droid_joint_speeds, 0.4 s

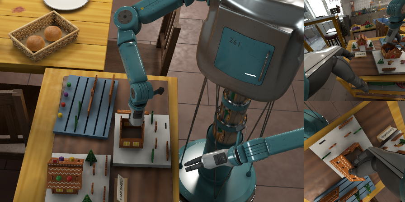R joints 62 43 -90 88 63 -82 13, 373 -304 153, -55 -52 -65, 57 34 -75, 1, tips 15 39 125, 21 55 126, 4 56 125. L joints 62 31 -77 78 94 -41 3, 499 45 242, -30 -40 -87, -79 61 -1, 96, tips 15 12 123, 21 -106 124, 4 -106 125. Torso joints 442. Base. Camera 1497 279 1624, -61 -28 -74, -49 87 8

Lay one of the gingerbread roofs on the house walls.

[0.00, -0.03, 0.00, -0.04, 0.00, -0.01, -0.02, 1.00, 0.000, 0.000, 0.000, 0.000, 0.000, 0.000, 0.000, 0.000, 0.000, 0.00, 0.00, 0.00, 0.00, 0.00, 0.00, -0.01, 0.00, 0.000, 0.000, 0.000, 0.000, 0.000, 0.000, 0.000, 0.000, 0.000, 0.000, 0.000, 0.000, 0.000]
